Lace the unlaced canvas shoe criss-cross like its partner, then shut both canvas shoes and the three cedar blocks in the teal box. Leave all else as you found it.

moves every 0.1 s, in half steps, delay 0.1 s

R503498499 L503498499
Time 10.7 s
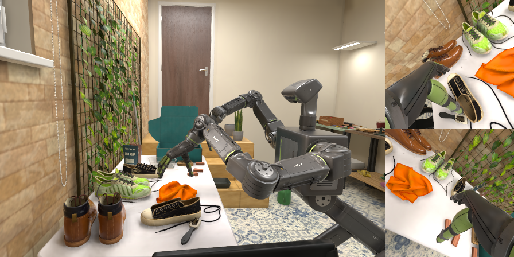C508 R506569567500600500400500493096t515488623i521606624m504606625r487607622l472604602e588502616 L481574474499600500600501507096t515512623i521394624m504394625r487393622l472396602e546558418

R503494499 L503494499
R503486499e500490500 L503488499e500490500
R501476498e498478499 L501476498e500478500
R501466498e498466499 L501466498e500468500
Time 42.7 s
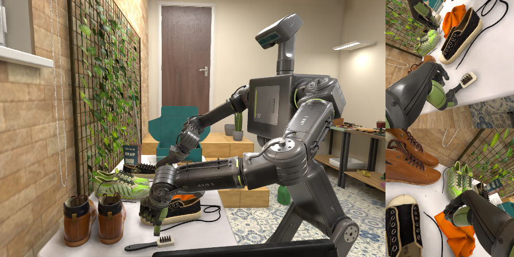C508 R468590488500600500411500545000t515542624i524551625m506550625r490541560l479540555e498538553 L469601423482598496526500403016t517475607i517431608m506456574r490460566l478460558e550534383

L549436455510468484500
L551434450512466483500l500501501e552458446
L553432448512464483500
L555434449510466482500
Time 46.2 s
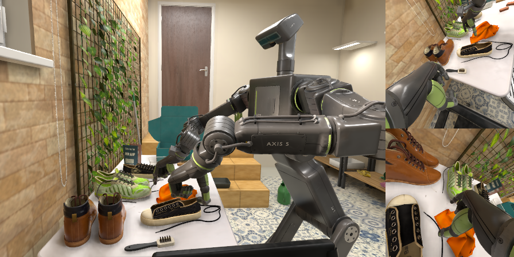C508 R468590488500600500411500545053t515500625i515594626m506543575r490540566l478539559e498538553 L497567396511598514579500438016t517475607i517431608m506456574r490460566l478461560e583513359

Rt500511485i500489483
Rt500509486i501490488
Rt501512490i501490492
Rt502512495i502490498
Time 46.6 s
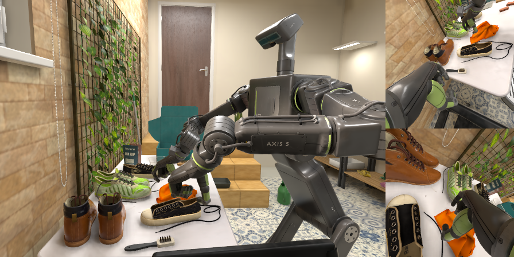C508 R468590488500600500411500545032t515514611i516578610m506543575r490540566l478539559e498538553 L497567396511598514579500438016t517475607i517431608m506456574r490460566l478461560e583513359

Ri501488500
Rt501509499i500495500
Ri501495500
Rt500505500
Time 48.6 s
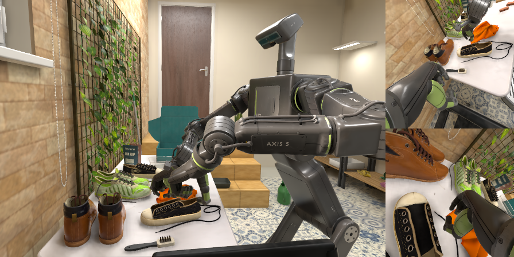C508 R466602482500600500412500548006t517532607i518562608m506543574r490540566l479539559e500542545 L497567396511598514579500438016t517475607i517431608m506456574r490460566l478461560e583513359

R499514504
R497538503
R498554506
R499552504
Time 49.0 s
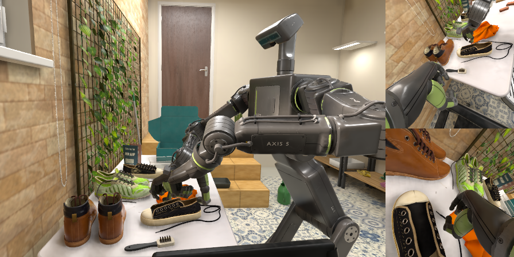C508 R465608482501600500412500548006t517532607i518562608m506543574r490540566l479539559e501544545 L497567396511598514579500438016t517475607i517431608m506456574r490460566l478461560e583513359

R499540502
R501530503
R501520504
R501508503
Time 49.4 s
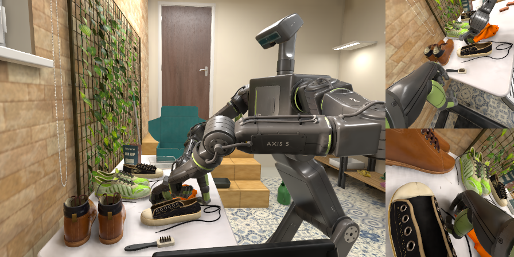C508 R465617483500600500412500548006t517532607i518562608m506543574r490540566l479539559e504547543 L497567396511598514579500438016t517475607i517431608m506456574r490460566l478461560e583513359

hold
Rt500505500i500496501
hold
Ri500495500
Ri501495500
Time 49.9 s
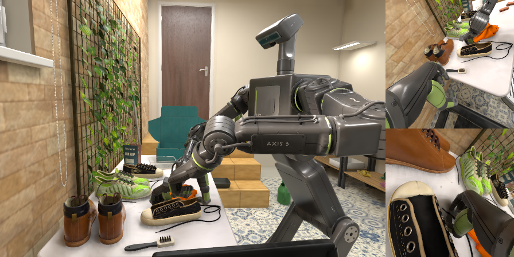C508 R465617483500600500412500548001t517535607i518560608m506543574r490540566l479539559e504548543 L497567396511598514579500438016t517475607i517431608m506456574r490460566l478461560e583513359

Ri500495500
Rt500501500i500495500
Rt500496500i500495500
Rt501500499i501498499m500500499r500500499
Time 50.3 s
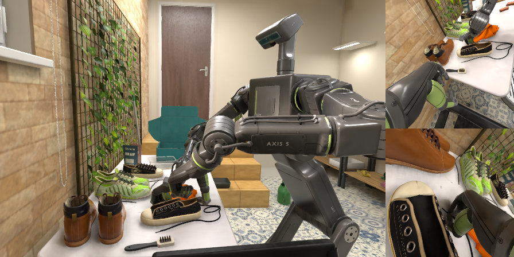C508 R465617483500600500412500548000t517537607i519554608m506543574r490540566l479539559e504548543 L497567396511598514579500438016t517475607i517431608m506456574r490460566l478461560e583513359

Rt501504498i501496498m500500497r500500497l500500498
Rt501508497i501495497m500500497l500500497
Rm500500497r500500497
Rm500500497r500500497l501501497
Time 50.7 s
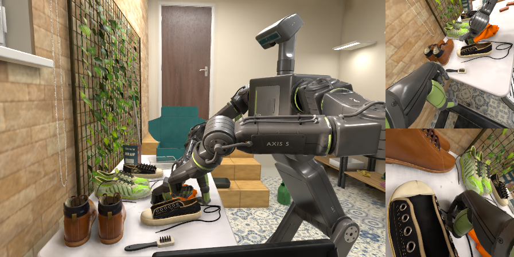C508 R465617483500600500412500548000t518537606i519552607m506543572r490540564l479539558e504548543 L497567396511598514579500438016t517475607i517431608m506456574r490460566l478461560e583513359

Rt501506497i501495497m500500497r500500497
R501494503m500500497r500500497l501501498
R501466503m500500497r500500497l500500498e488484504
R501434503500498500500m500500497l500500498e480474514
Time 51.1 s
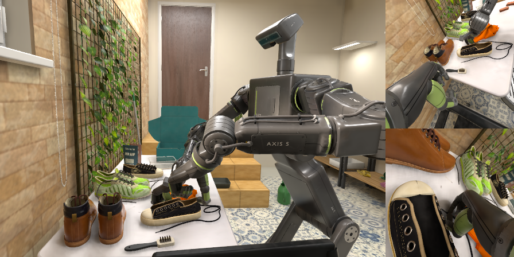C508 R465617483500600500412500548000t518538606i519552607m506543568r490540561l479540555e504548543 L497567396511598514579500438016t517475607i517431608m506456574r490460566l478461560e583513359

R508414503494486500500t501507497m500500497r500501497l500500498e477466537
R518406504488470498500m500500497l500501498
R527394507480450495500m500501498
R535386508473434493500i501494497m500501498r499501499
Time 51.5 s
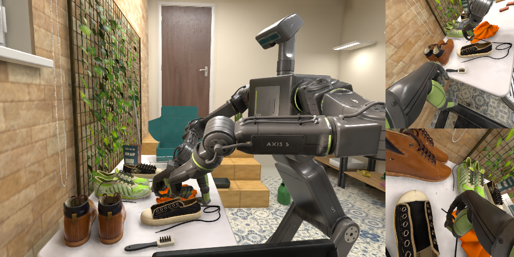C508 R467600482501600496408502538000t518538606i519552607m506544565r490541557l479541552e500541551 L497567396511598514579500438016t517475607i517431608m506456574r490460566l478461560e583513359

R538382507468428493500m500501499l500501499e502432613
R537380502468426493500r500501499e508426602
R535378495470432494500r500502499e510432582
R532378488473440493500e508440558
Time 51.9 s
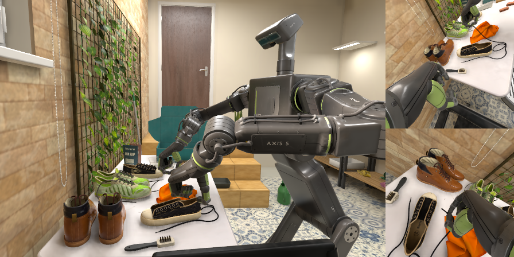C508 R475575483512597478401509487000t518538607i519552608m506545563r490541556l478542551e500527574 L497566396511598514579500438016t517475607i517431608m506456574r490460566l478461560e583513359

R529376478475452494500e499448527 L502498501
R525374470479464495500e489454507
R524378466480470495500e483460488
R524376462481470494500e479462480
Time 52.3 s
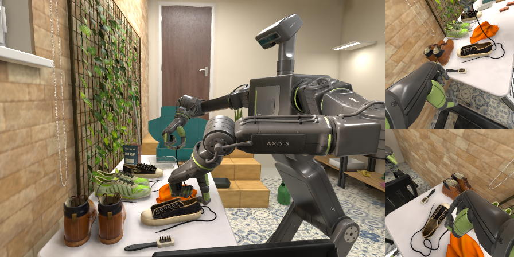C508 R481549478525591467413507452000t518538607i519552608m506545563r490543556l478542551e500516581 L497567396511598514579500438016t517475607i517431608m506456574r490460566l478461560e583513359

R524376462481470494500
R523374463480470495500
R523376463480472495500
R523378463481472494500
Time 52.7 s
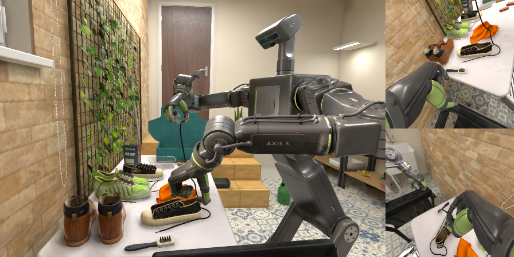C508 R486522469536585462426501433000t518538607i519552608m506545563r490543556l478542551e495508576 L497567396511598514579500438016t517475607i517431608m506456574r490460566l478461560e583513359

R524382466481470494500
R526388469482472496500
R529390470482480498500
R532394473481488500500e488460462 Le496500501
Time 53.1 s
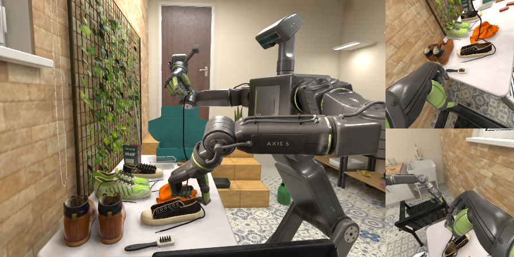C508 R491496461548578460442493419000t518538607i519552608m506545563r490543556l478542551e490501565 L497567396511598514579500438016t517475607i517431608m506456574r490460566l478461560e583513359

R536392474479494499500
R539394477479496499500
R541398478478498501500
R539402479480498502500
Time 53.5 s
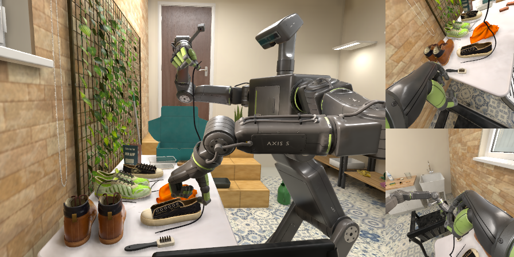C508 R499473454551572452448482417000t518538607i519552608m506545563r490543556l478542551e488492557 L497567396511598514579500438016t517475607i517431608m506456574r490460566l478461560e583513359

R538404481481498500500
R540404482479496499500
R541404480478496501500e506454470
R539404479480498502500e508452469
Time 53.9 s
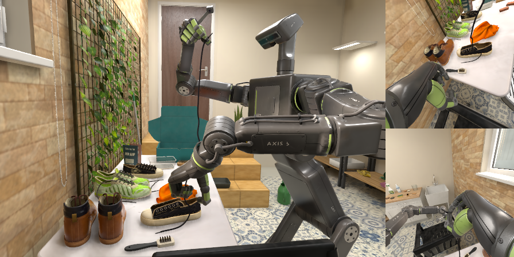C508 R507452449552564443450469419000t518538607i519552608m506545563r490543556l478542551e488484549 L497567396511598514579500438016t517475607i517431608m506456574r490460566l478461560e583513359

R540404482480498502500e510456465
R540406482479496499500e510458463
R540404482479496499500
R536410483480498502500
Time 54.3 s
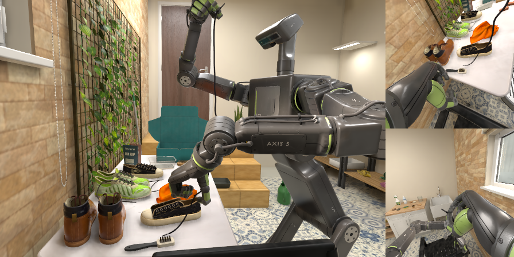C508 R515431443553556436452457423000t518538607i519552608m506545563r490543556l478542551e490473542 L497566396511598514579500438016t517475607i517431608m506456574r490460566l478461560e583513359

R522446491487500500500
R509480499
R502496505498500499500
hold
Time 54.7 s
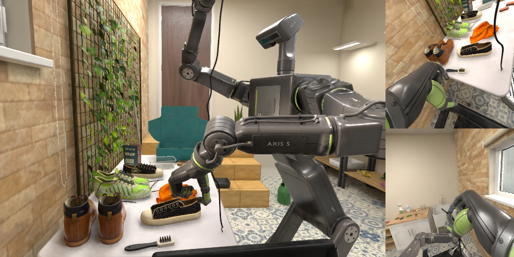C508 R520418440553550431452451427000t518538607i519552608m506545563r490543556l478542551e492467537 L498567396511598514579500438016t517475607i517431608m506456574r490460566l478461560e583513359

R501500504
hold
hold
R503498503
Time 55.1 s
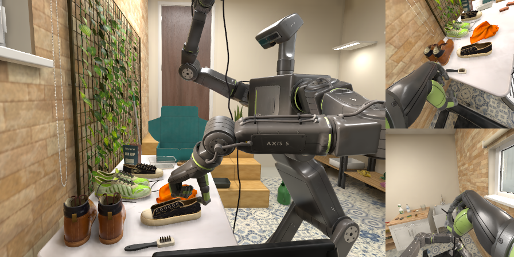C508 R520419440553550431453450427000t518538607i519552608m506545563r490543556l478542551e492467537 L497567396511598514579500438016t517475607i517431608m506456574r490460566l478461560e583513359

hold
hold
hold
hold
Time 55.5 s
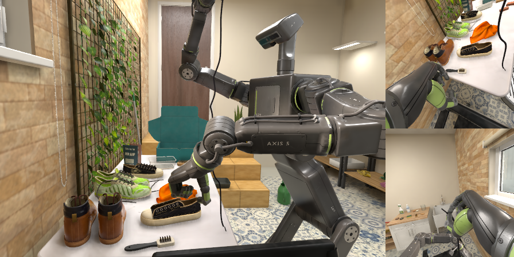C508 R520419440553550431453450427000t518538607i519552608m506545563r490543556l478542551e492467537 L497567396511598514579500438016t517475607i517431608m506456574r490460566l478461560e583513359

hold
hold
hold
hold
